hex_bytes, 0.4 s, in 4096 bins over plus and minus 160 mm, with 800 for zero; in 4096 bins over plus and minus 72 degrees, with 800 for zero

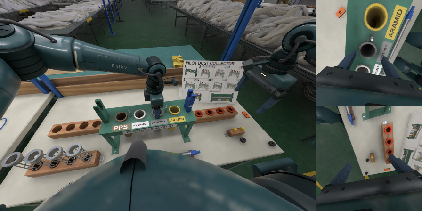R 351 288 294, 0 100 -1, -16 1 99, 110. L -11 383 318, 0 100 1, 16 1 -99, 75. Base. Head -10 48. Camera 617, 0 75 67, 100 0 0

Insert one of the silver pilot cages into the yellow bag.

800800800800800800000472A126D9800800800505800800800800800
